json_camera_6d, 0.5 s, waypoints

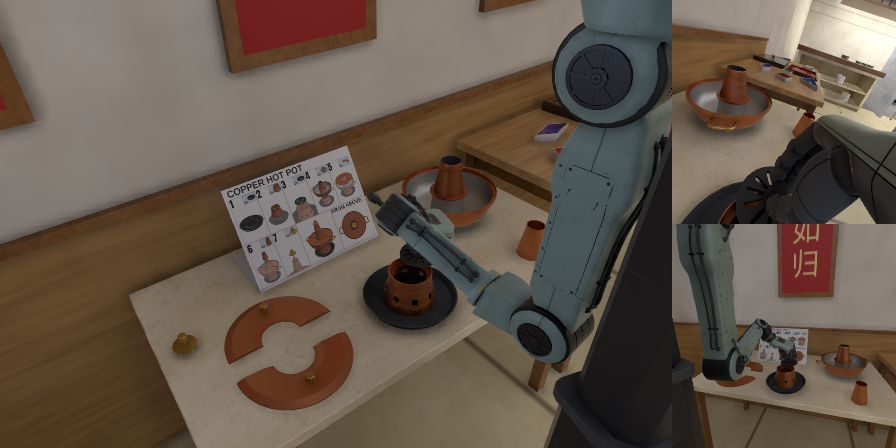R 214 53 1185, -2 58 81, 86 -40 31, 12, tips 20 35 148, 31 68 150, 9 66 150, -13 51 67. Base. Camera 911, -6 -82 -57
{"arm": {"position": [0.214, 0.053, 1.185], "rotation": [-0.502, -0.709, 0.496, 0.865, -0.397, 0.307], "gripper": 0.012, "thumb": [0.020, 0.035, 0.148], "index": [0.031, 0.068, 0.150], "middle": [0.009, 0.066, 0.150], "ring": [-0.013, 0.051, 0.067]}, "base": [0.000, 0.000, 0.000]}

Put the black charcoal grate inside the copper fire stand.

{"arm": {"position": [0.192, 0.075, 1.191], "rotation": [-0.502, -0.707, 0.498, 0.864, -0.392, 0.316], "gripper": 0.000, "thumb": [0.021, 0.053, 0.143], "index": [0.029, 0.059, 0.147], "middle": [0.008, 0.058, 0.146], "ring": [-0.013, 0.050, 0.069]}, "base": [0.000, 0.000, 0.000]}
